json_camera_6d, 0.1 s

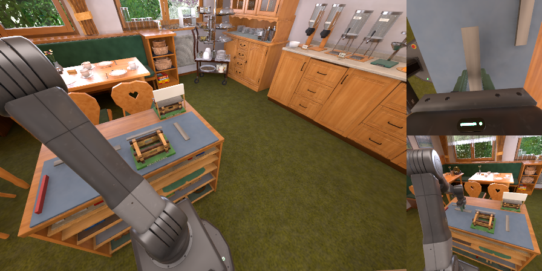R -510 86 695, 0 72 70, -54 -59 60, 31. Base. Camera 1402, 0 -72 -70
{"arm": {"position": [-0.510, 0.086, 0.695], "rotation": [-0.844, 0.374, -0.385, -0.536, -0.590, 0.604], "gripper": 0.031}, "base": [0.000, 0.000, 0.000]}

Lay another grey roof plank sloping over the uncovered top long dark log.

{"arm": {"position": [-0.484, 0.056, 0.666], "rotation": [-0.847, 0.370, -0.383, -0.532, -0.607, 0.590], "gripper": 0.021}, "base": [0.000, 0.000, 0.000]}
